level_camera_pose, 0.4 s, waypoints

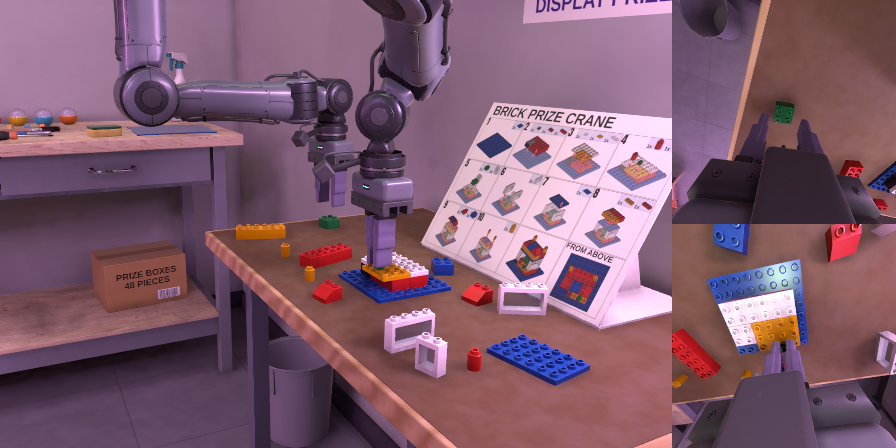R 67 276 871, 0 100 0, 45 0 -89, 8. L -9 270 1251, 0 100 0, 61 0 -80, 42. Base. Camera 332, 0 25 97, 100 -1 0
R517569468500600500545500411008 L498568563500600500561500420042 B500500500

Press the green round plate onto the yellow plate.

R517570467500600500545500411000
